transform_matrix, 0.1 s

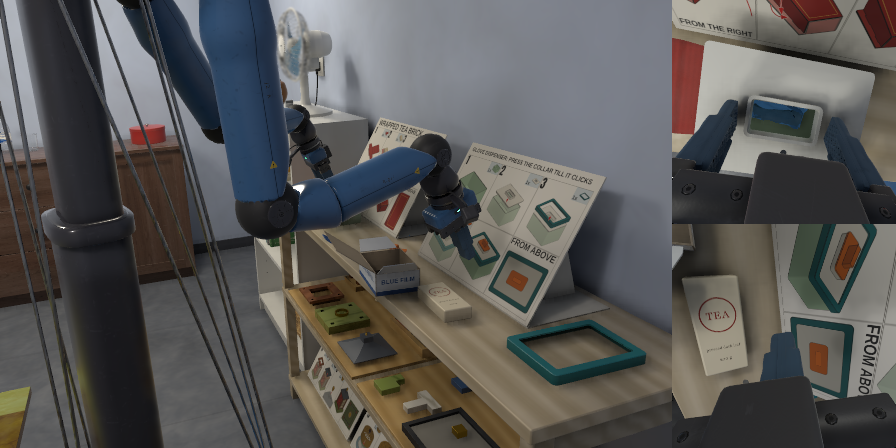R 508 -240 113, 42 -2 -91, 90 -13 42, 0. L 633 424 102, 38 -9 -92, -25 -97 -1, 87. Base. Camera -301 -987 520, 53 79 -30, 82 -57 -4
right matrix: 0.125 0.897 0.424 0.508 0.992 -0.129 -0.019 -0.240 0.037 0.422 -0.906 0.113; gripper: 0.000
left matrix: 0.890 -0.255 0.378 0.633 -0.237 -0.967 -0.094 0.424 0.389 -0.005 -0.921 0.102; gripper: 0.087
base: 0.000 0.000 0.000

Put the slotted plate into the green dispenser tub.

right matrix: 0.133 0.896 0.423 0.507 0.990 -0.136 -0.023 -0.242 0.037 0.422 -0.906 0.113; gripper: 0.001
left matrix: 0.890 -0.255 0.377 0.633 -0.238 -0.967 -0.093 0.424 0.388 -0.006 -0.921 0.103; gripper: 0.088
